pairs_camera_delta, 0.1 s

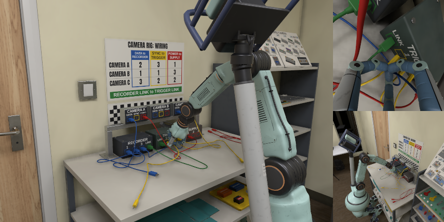R 24 168 1275, -34 71 62, 47 -44 76, 1, tips 0 -9 133, 6 3 130, -8 6 134. Base. Camera 1296, 0 -98 -20

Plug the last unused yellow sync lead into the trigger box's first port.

position x=-2 y=+0 z=+1 grip=-1 thumb thumb_x=+0 thumb_y=+7 thumb_z=-5 index index_x=-5 index_y=-3 index_z=-3 middle middle_x=+9 middle_y=-7 middle_z=-7 | base forward=+0 left=+0 turn_left=+0.0
